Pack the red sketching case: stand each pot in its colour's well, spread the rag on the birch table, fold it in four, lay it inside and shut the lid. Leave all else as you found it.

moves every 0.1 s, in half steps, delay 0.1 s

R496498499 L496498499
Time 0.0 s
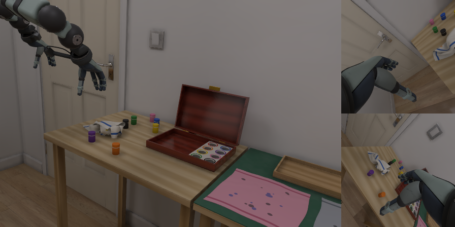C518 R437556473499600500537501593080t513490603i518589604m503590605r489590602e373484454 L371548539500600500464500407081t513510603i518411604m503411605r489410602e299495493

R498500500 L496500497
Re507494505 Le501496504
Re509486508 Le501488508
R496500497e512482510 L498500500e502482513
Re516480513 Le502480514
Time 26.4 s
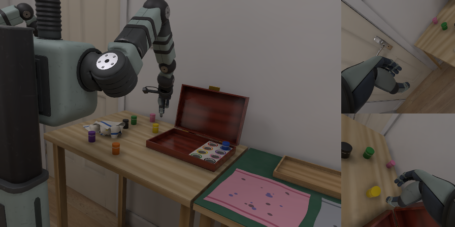C518 R497595552500600500503500600040t512513605i520565605m506565605r492534555e488489487 L371554578500600500440500420036t513485604i518436605m504436605r490436602e310519517

R465498597502510500500
R465500597502510500500
R468510592502510500500
R472520578500508500500
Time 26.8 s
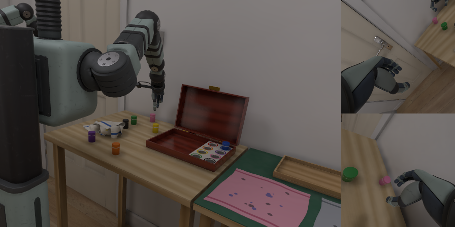C518 R489597577500600500511500599040t512513605i520565605m506565605r491534555e479503498 L371554578500600500440500420036t513485604i518436605m504436605r490436602e310519517

R484530548
R495532517502502500500
R502518500
R501504496
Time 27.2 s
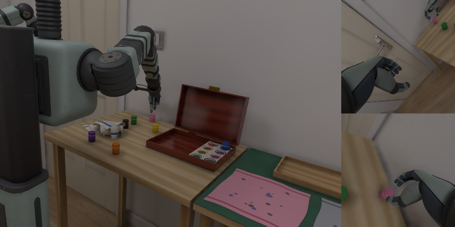C518 R487603584500600500514500599040t512513605i520565605m506565605r491534555e478512501 L371554579500600500440500420036t513485604i518436605m504436605r490436602e310519517

hold
hold
hold
hold
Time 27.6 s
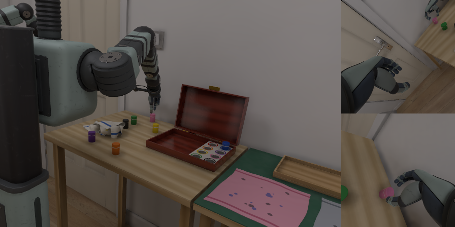C518 R487603584500600500514500599040t512513605i520565605m506565605r491534555e478512501 L371554578501600500440500420036t513485604i518436605m504436605r490436602e309519517

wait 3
R503498496
hold
R503498496
hold
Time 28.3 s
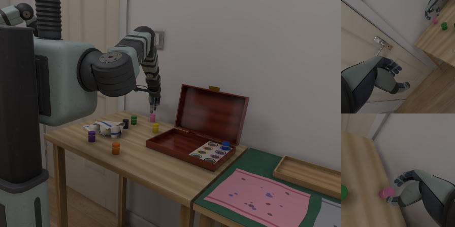C518 R487603584500600500514500599040t512513605i520565605m506565605r491534555e478512501 L371554578500600500440500420036t513485604i518436605m504436605r490436602e310519517

hold
R502514498t500502500i500498500m500499500
R504528499t500505500i500495500m500495500
R502526498t500505500
R500518498t500505500i500495500m500495500
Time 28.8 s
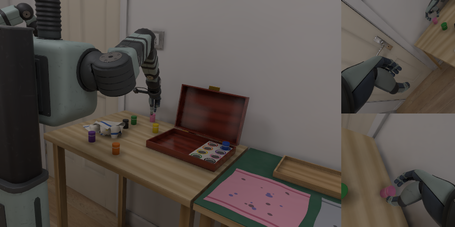C518 R487606584500600500514500599036t512515605i520564605m506564605r492534555e478514502 L371554578501600500440500420036t513485604i518436605m504436605r490436602e310519517

R500510498t500505500i500495500m500495500
Rt500505500m500495500
Rt500505500i500495500m500495500
Rt500500499i500495500m500501500
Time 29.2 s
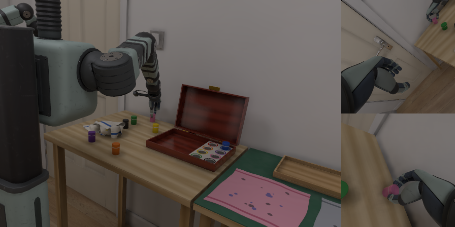C518 R487609584500600500514500599025t512520605i520558605m506558605r492534555e479517503 L371554578500600500440500420036t513485604i518436605m504436605r490436602e309519517

Rt500505499i500499500m500498500
Rt501511497i499497499m499496498r500501498
Rt502515496i499496498m499494498r500500497
Rt501511497m500495498
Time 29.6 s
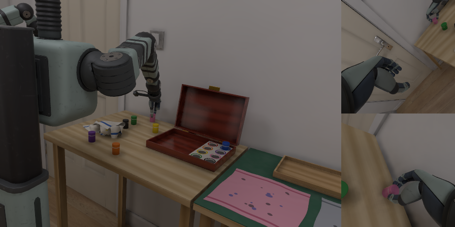C518 R487609584500600500513500599023t512521604i520557606m505557605r491534554e479517503 L371554578501600500440500420036t513485604i518436605m504436605r490436602e309519517

R500496498t501511498i500494499r500500498
R501480496m500494498r500500498
R501460494i499494499r500500498
R502436486r500500498
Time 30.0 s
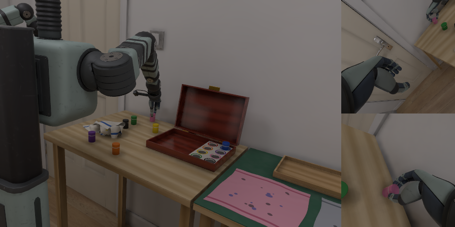C518 R488606584500600500514500599022t513522605i520557606m505557605r491534552e478513502 L371554579500600500440500420036t513485604i518436605m504436605r490436602e310519517

R507424473t501512497r500500498
R514434444500504500500i499494498r500501498
R523458417500508500500r500501498
R525480403500510500500t501513497r500501498
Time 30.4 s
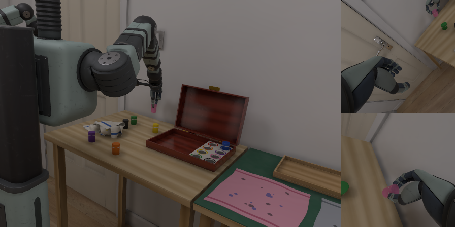C518 R489593578500600500515500599022t513522605i520557605m505557605r491534549e478501497 L371554579501600500440500420036t513485604i518436605m504436605r490436602e309519517

R526494399500508500500t501514496i499493498m500493498
R528500397498508500500r500501499
R532500398498508500500r500501499
R538500401500508500500
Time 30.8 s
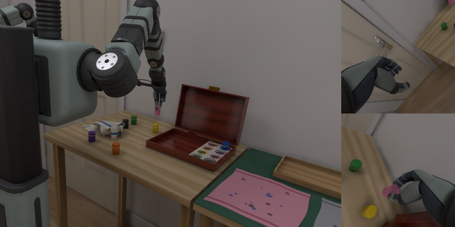C518 R494591556500600501522499598022t513522605i520556605m505557605r491535548e481487488 L371554578500600500440500420036t513485604i518436605m504436605r490436602e310519517

R545500404500510500500t500514496
R552500410498510500500
R558500413498508500500
R563500418500508500500
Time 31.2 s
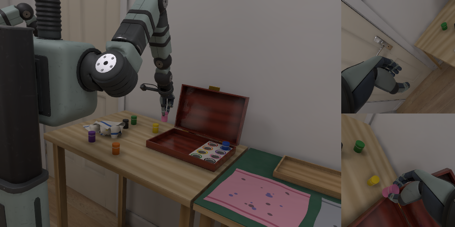C518 R504591535500600500529500596022t512522604i520556605m505557605r491536547e487481479 L371554578501600500440500420036t513485604i518436605m504436605r490436602e310519517

R569500421500508500500
R570500423500508500500
R570498423500510500500
R570498423500510500500
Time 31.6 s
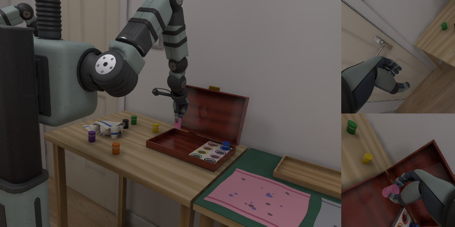C518 R520591516500600501535499594022t512522604i520556605m505557605r491536547e502478466 L371554578500600500440500420036t513485604i518436605m504436605r490436602e310519517

R572498423500508500500
R572500423498508500500
R570500423498508500500
R570498423500510500500
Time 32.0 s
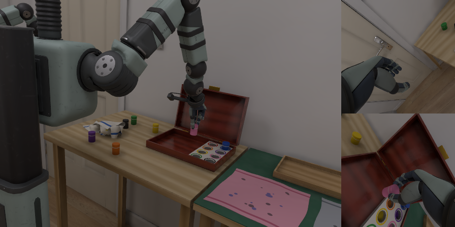C518 R536591499500600500541500591022t512522604i520556605m505557605r491536547e512479452 L371554578501600500440500420036t513485604i518436605m504436605r490436602e310519517

R570502425500510500500
R562520434500508500500
R550536446500506500500
R528542468
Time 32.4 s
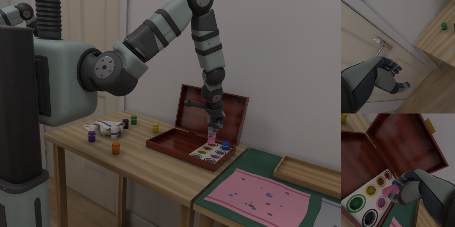C518 R549593485500600500547500588022t512522604i520556605m505557605r491536547e518481443 L371554578501600500440500420036t513485604i518436605m504436605r490436602e310519517

R510536490
R501520496
hold
hold
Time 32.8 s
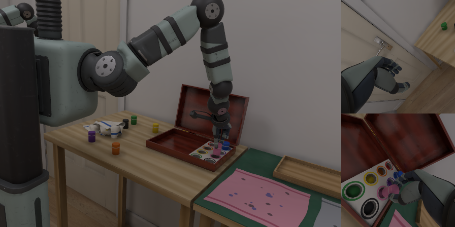C518 R553601481500600500548500588022t512522604i520556605m505557605r491536547e524488441 L371554578500600500440500420036t513485604i518436605m504436605r490436602e310519517

hold
R500498500
hold
hold
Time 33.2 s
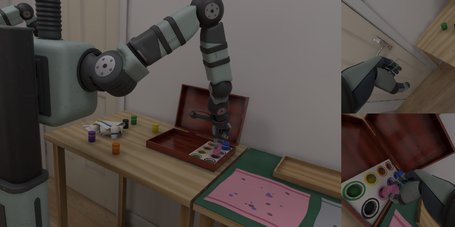C518 R553601481500600500548500588022t512522604i520556605m505557605r491536547e524488442 L371554578500600500440500420036t513485604i518436605m504436605r490436602e310519517

hold
hold
hold
R498500500
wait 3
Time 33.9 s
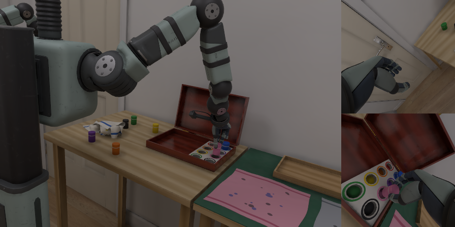C518 R553601481500600500548500588022t512522604i520556605m505557605r491536547e524488442 L371554578500600500440500420036t513485604i518436605m504436605r490436602e310519517

R496508497
R494516497
R496522499
R500522498
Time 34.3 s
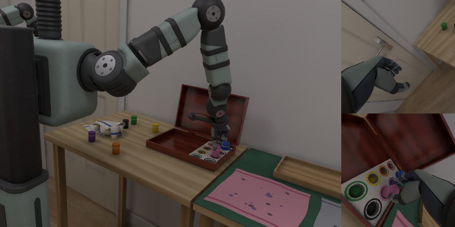C518 R552604481500600500548500588022t512522604i520556605m505557605r491536547e526490442 L371554578500600500440500420036t513485604i518436605m504436605r490436602e310519517

R500518498
R500516500
R500510500502500500500
hold
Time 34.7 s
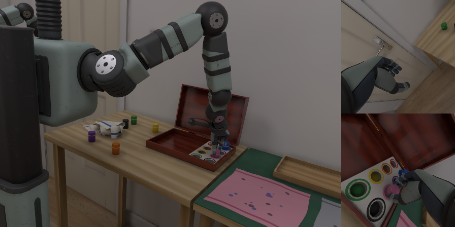C518 R552607481500600500548500588022t512521604i520556605m505556605r491536547e528493442 L371554578500600500440500420036t513485604i518436605m504436605r490436602e310519517

R500504500t502515496
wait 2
Rt502511497i500495499m500495498
R500502498t501504500i500498500m500498500
R498500498t500499500i500501500m500501500
hold
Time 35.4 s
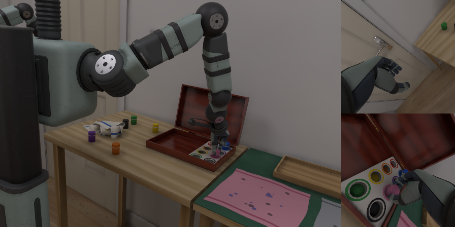C518 R552607481500600501548500588023t512520604i520555605m505556605r491536547e528494442 L371554578500600500440500420036t513485604i518436605m504436605r490436602e310519517

R498500498i500501500m500501500
R498496498t500500499i500501500m500501500
R498478498t500498500i500503500m500503500
R498460502t500493500i500507500m500507500r500499502
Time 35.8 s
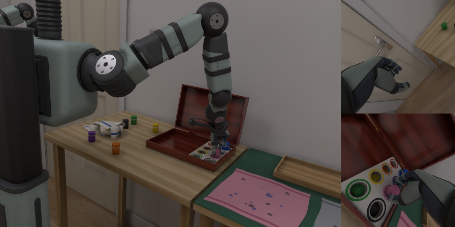C518 R552607481500600500548500588026t512519604i520557605m505558605r491536547e528493442 L371554578500600500440500420036t513485604i518436605m504436605r490436602e310519517

R483446515500498500500i500507500m500507500r500498505
R464444534498496500500t501496500r500498506
R446464555498494500500i500503500r500499505
R435488572500490500500r500500504
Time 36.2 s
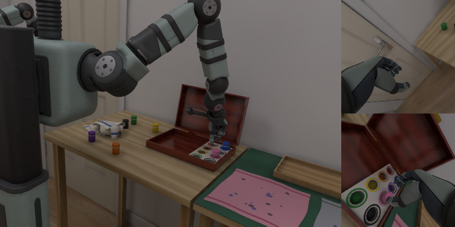C518 R547596487500600500546500589039t512513604i520564605m505565605r492534552e518483447 L371554578500600500440500420036t513485604i518436605m504436605r490436602e310519517

R430500577500490500500
R427500579500490500500
R428500577502490500500r500500501
R428498577502490500500
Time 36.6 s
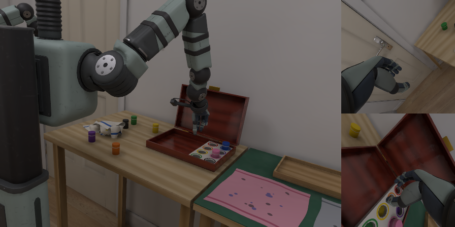C518 R533595503500600500540500592040t512513604i520565605m505565605r491534555e513482458 L371554578500600500440500420036t513485604i518436605m504436605r490436602e310519517

R428498577500490500500
R428498577500490500500
R430500575500490500500
R430500575502490500500
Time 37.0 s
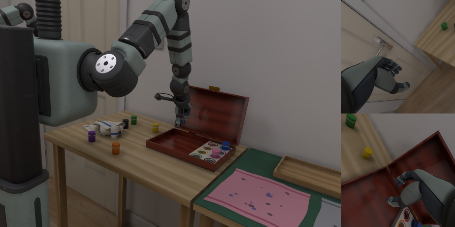C518 R517595520500600500533500594040t512513604i520565605m505566605r492534555e501482472 L371554578500600500440500420036t513485604i518436605m504436605r490436602e310519517

R430500577502492500500
R430500575500492500500
R435510570500490500500
R445524559502492500500
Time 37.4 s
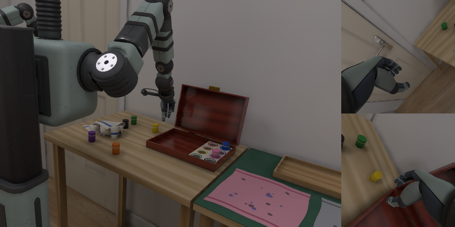C518 R499596540500600500526500597040t512513604i520565605m505566605r491534555e487486485 L371554578500600500440500420036t513485604i518436605m504436605r490436602e310519517

R465532537502496500500
R487532514
R498520502
hold
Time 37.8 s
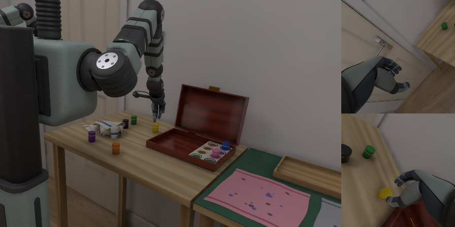C518 R493602547500600500523500597040t512513604i520565605m505566605r491534555e484491490 L371554579501600500440500420036t513485604i518436605m504436605r490436602e310519517

hold
hold
hold
hold
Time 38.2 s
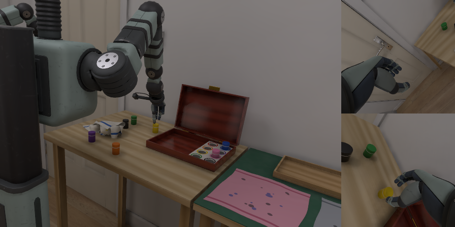C518 R493603547500600500523500597040t512513604i520565605m505566605r491534555e484492490 L371554578501600500440500420036t513485604i518436605m504436605r490436602e310519517

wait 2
R503498496
R505498495
hold
R500500498
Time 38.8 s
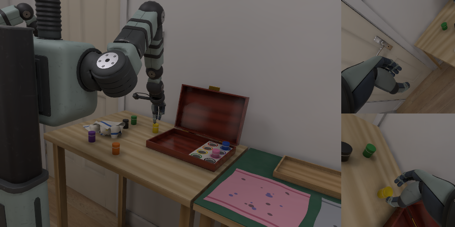C518 R493603547500600500523499597040t512513604i520565605m505566605r491534555e485492490 L371554578500600500440500420036t513485604i518436605m504436605r490436602e310519517

hold
hold
R498514498t500504500i500497500m500497500
R496528497t500505500i500495500m500495500
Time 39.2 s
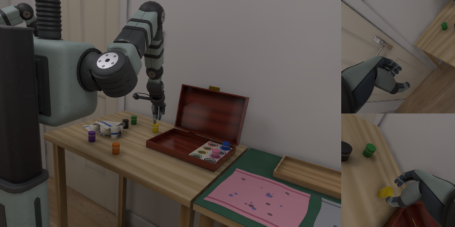C518 R493603547500600500523499597040t512513604i520565605m505566605r491534555e484492490 L371554578500600500440500420036t513485604i518436605m504436605r490436602e310519517

R496526497t500505500m500495500
R498518498t500504500i500496500m500495500
R500508498t500504500i500496500m500495500
R501502496t500504500i500496500m500495500
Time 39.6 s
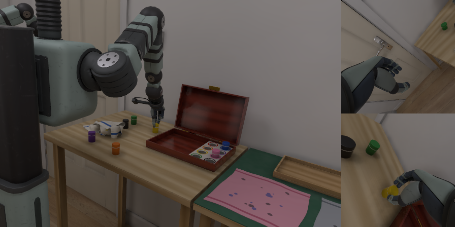C518 R492609547500600500523500597029t513518604i520560605m505559605r491534555e485496493 L371554579500600500440500420036t513485604i518436605m504436605r490436602e310519517

R501500496t500504500i500496500m500495500
Rt500499500i500496500m500500499
Ri500496501m500501500
Ri500498500
